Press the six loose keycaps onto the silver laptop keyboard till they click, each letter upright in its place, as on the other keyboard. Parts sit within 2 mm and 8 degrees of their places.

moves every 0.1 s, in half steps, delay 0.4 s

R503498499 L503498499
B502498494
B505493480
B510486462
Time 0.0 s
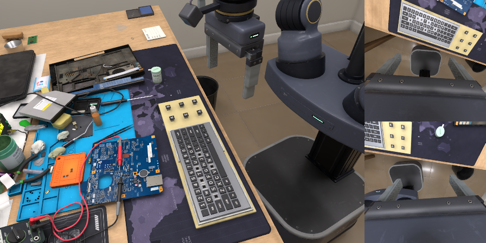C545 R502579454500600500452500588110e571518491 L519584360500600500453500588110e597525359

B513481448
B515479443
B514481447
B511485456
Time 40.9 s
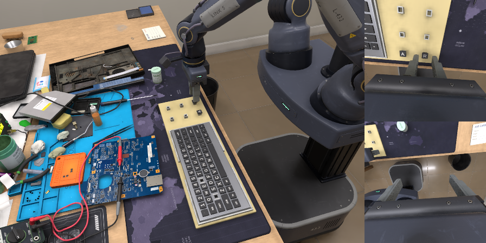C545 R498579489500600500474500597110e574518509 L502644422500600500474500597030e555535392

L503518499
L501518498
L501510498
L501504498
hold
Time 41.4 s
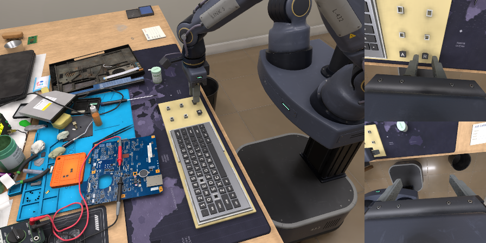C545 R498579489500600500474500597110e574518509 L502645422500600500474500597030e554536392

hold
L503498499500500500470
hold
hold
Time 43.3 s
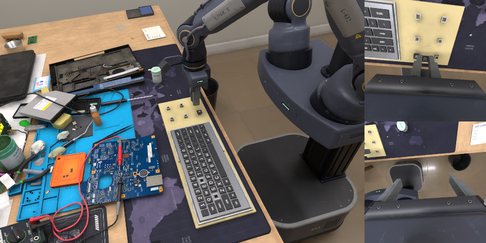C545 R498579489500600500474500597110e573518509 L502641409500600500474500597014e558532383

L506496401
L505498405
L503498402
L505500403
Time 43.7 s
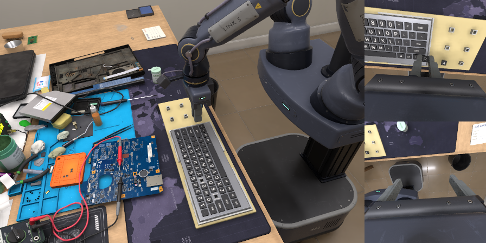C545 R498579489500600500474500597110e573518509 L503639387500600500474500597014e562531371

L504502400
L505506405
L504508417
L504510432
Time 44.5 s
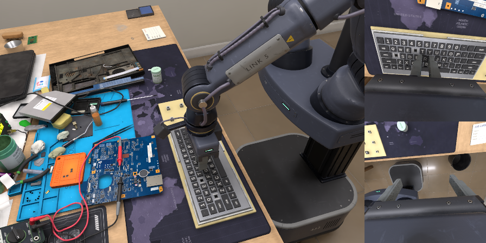C545 R498579489500600500474500597110e574518509 L504641348500600500474500597014e566534353

hold
hold
hold
L501504503
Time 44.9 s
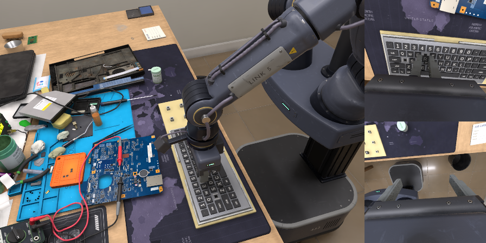C545 R498579489500600500474500597110e574518509 L504644345500600500474500597014e565535352

L501510503
L502512501
L503510499
L502506501
L500504500
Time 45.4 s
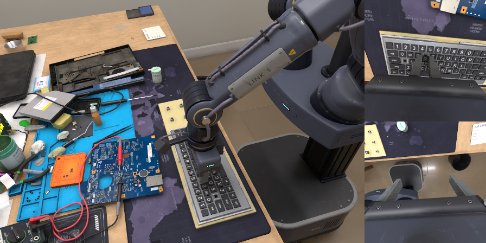C545 R498579489500600500474500597110e574518509 L504645345500600500474500597014e564536352

hold
hold
L502500501500500500510
L502500501500500500507
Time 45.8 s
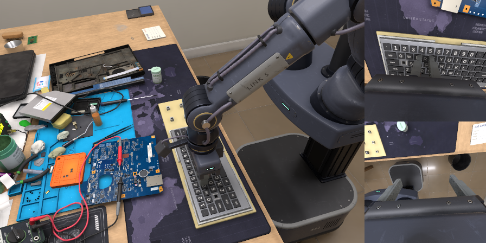C545 R498579489500600500474500597110e574518509 L504647345500600500474500597014e563537352

hold
hold
hold
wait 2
L503496499
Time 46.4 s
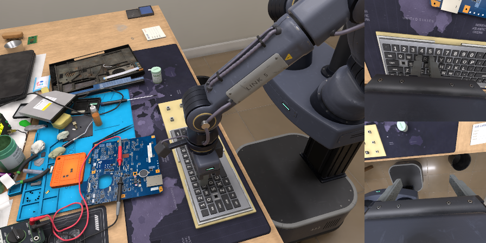C545 R498579489500600500474500597110e574518509 L504647345500600500474500597021e563537352

L503492499500500500479
hold
L500496500
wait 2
L502504501
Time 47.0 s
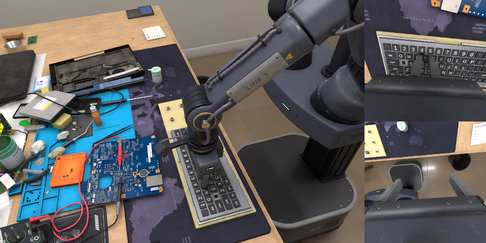C545 R498579489500600500474500597110e574518509 L504646345500600500474500597000e564536352

L502512501
L502518501
L502522501
L503522499
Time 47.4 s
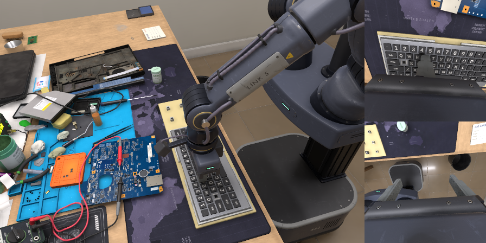C545 R498579489500600500474500597110e574518509 L504646345500600500474500597000e563537351

L503522499
hold
hold
hold
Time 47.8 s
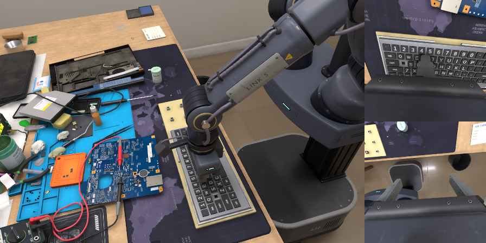C545 R498579489500600500474500597110e573517509 L504647345499600500474500597000e563537351

L503502499
L503484503500500500530
L502472522
L503466546
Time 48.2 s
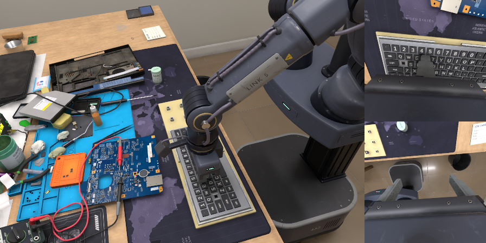C545 R498579489500600500474500597110e573518509 L504647345500600500474500597000e563537351

L504472575
L504480595
L504486607
L505490610
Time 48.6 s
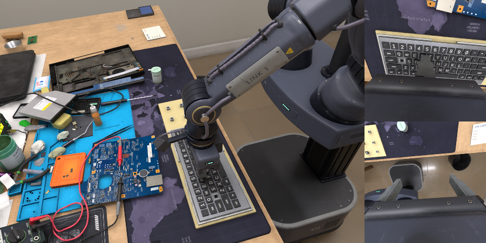C545 R498579489500600500474500597110e574518509 L504643350500600500474500597000e565534354

L504494612
L504496612
L504500612
L504504607
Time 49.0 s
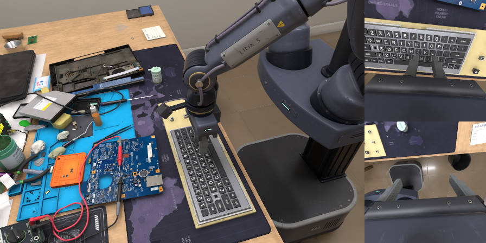C545 R498579489500600500474500597110e573518509 L504639372499600500474500597030e565530364

L503506592
L503510577
L503514551
L503514529
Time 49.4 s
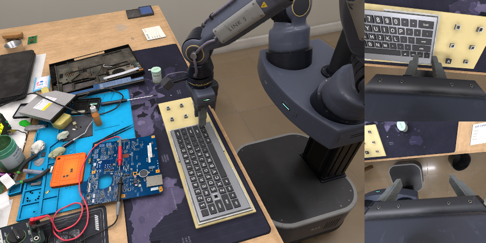C545 R498579489500600500474500597110e573518509 L505640396500600500474500597030e561530376

L502512512
L501510503
L501506498
hold
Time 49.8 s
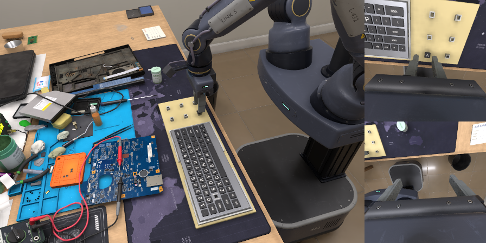C545 R498579489500600500474500597110e573518509 L505642408500600500474500597030e558532383

hold
hold
L503510499
L503518499
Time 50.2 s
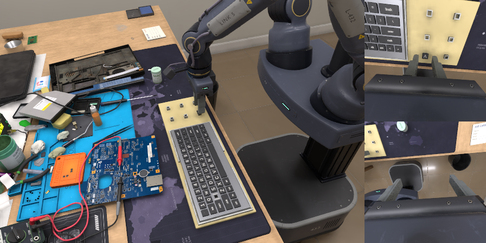C545 R498579489500600500474500597110e573518509 L505644409500600500474500597030e557532383

L503518499
L503510499
L503504499
hold
L500500500500500500470
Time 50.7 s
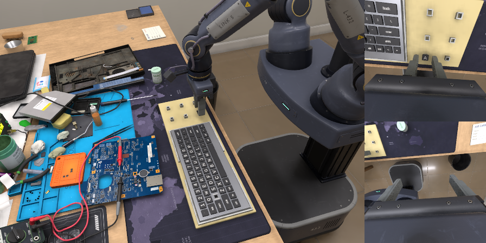C545 R498579489500600500474500597110e574518509 L505647409500600500474500597030e556534384

hold
L503498499
hold
hold
hold
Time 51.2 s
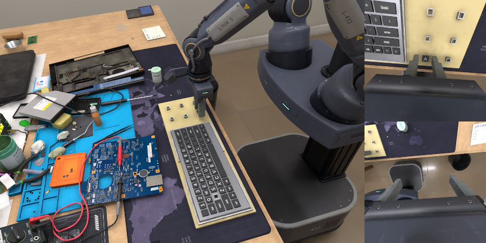C545 R498579489500600500474500597110e574518509 L505648409500600500474500597029e555534384

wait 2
L503488499
L502476496
L503470477
L506472455
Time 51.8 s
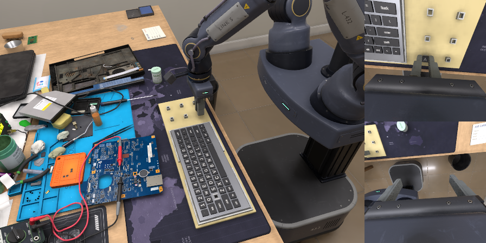C545 R498579489500600500474500597110e574518509 L505648409500600500474500597014e556534384

L509478426
L510484402
L512488392
L512490391
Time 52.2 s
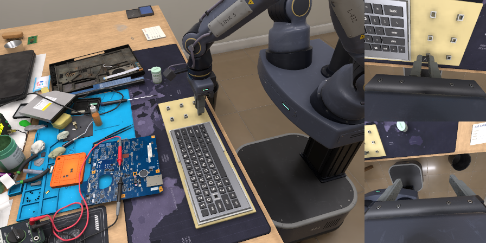C545 R498579489500600500474500597110e574518509 L506642404500600500474500597014e559531380

L512492391
L511494388
L511496388
L513500389
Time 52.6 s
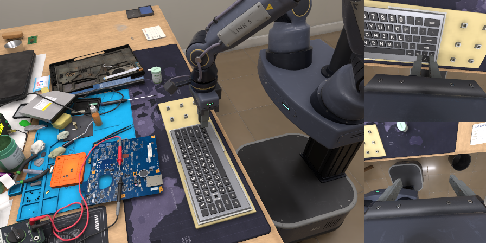C545 R498579489500600500474500597110e573518509 L508639382500600500474500597014e565529368

L511502388
L510506392
L510508407
L510510424
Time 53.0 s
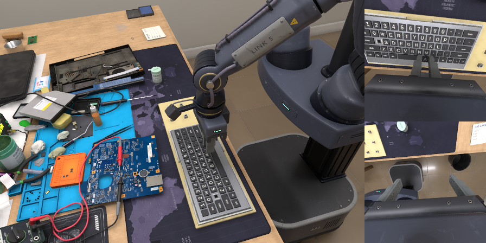C545 R498579489500600500474500597110e574518509 L510639358500600500474500597014e570529357

L506512448
L503514471
L503512488
L501510498
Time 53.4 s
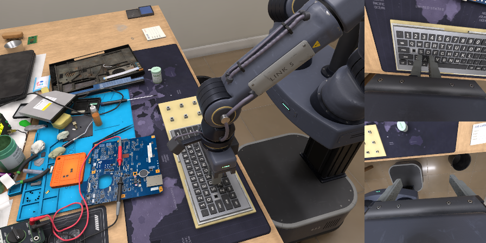C545 R498579489500600500474500597110e573518509 L512641337500600500474500597014e571532349

L502506501
hold
hold
hold
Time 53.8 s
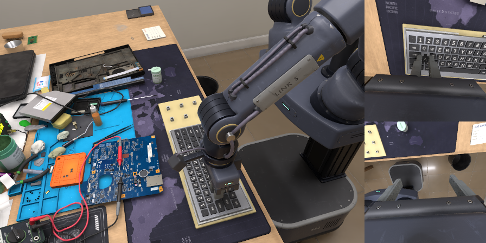C545 R498579489500600500474500597110e574518509 L512644333500600500474500597014e570534348

L502504501
L502510501
L502512501
L502510501
L502506501
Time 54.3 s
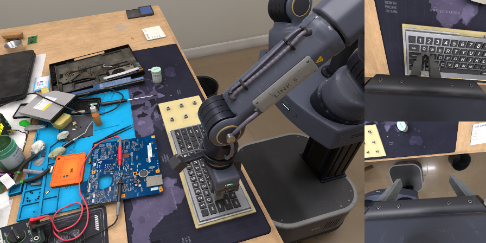C545 R498579489500600500474500597110e574518509 L512644333500600500474500597014e570534348

L500504500
hold
hold
L502500501500500500510
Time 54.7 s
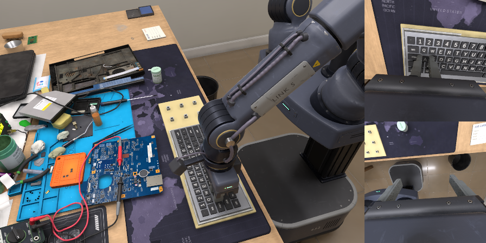C545 R498579489500600500474500597110e574518509 L512647333500600500474500597014e569535347

L502500501500500500507
hold
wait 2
L502496501
L502492501500500500479
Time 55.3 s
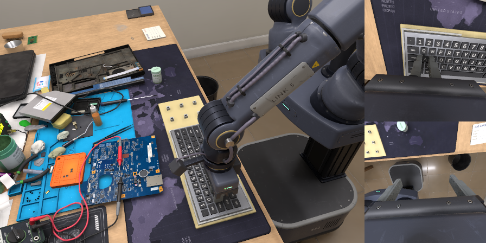C545 R498579489500600500474500597110e573518509 L512647333500600500474500597024e568535347

hold
hold
hold
hold
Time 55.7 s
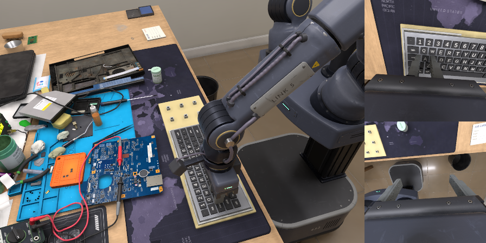C545 R498579489500600500474500597110e573518509 L512647333500600500474500597015e569535347

L503504499
L503512499
L502518501
L500522500
L502524501
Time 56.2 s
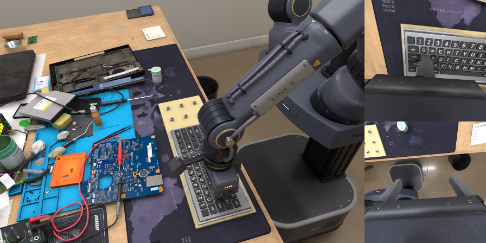C545 R498579489500600500474500597110e574518509 L512646333500600500474500597000e569535347

hold
hold
L502504501
L502480501501500498540
